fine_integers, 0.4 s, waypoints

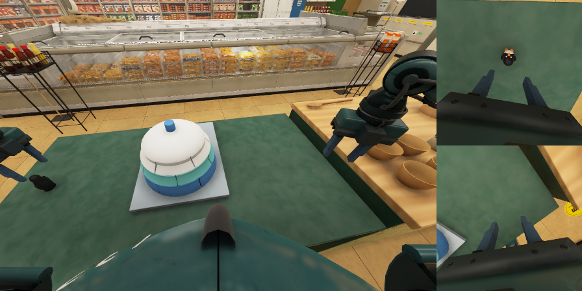R 370 -330 181, 0 0 -100, -34 -94 0, 49. L 375 582 108, 0 -1 -100, 100 -4 0, 62. Base. Head 0 46. Camera 110 0 481, 70 0 -72, 0 -100 0
36956,-33026,18104,30891,-5495,-46,4900,37497,58222,10783,22579,21790,-56,6182,0,0,0,3,7993

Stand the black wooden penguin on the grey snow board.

36959,-33031,18099,30887,-5495,-50,4900,37027,60781,8881,21051,23341,4,6182,4,-9,0,9,7991
